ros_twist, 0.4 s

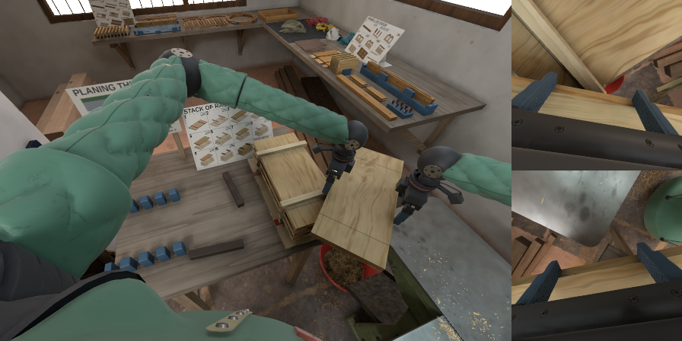R 619 -338 972, -1 -2 -100, -97 25 1, 110. L 677 -115 972, 1 2 -100, 97 -25 1, 110. Base. Head 16 49. Camera 141 15 1580, 63 18 -76, 27 -96 -1

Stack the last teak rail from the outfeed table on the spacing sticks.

right_twist: {linear: {x: 0.152, y: 0.204, z: 0.002}, angular: {x: 0.01, y: 0.00, z: 0.77}}
right_gripper: {position: 0.110}
left_twist: {linear: {x: -0.009, y: 0.218, z: 0.004}, angular: {x: 0.02, y: -0.01, z: 0.79}}
left_gripper: {position: 0.110}
cmd_vel: {linear: {x: 0.000, y: 0.000}, angular: {z: 0.000}}
head: {pan: 0.00, tilt: 0.00}
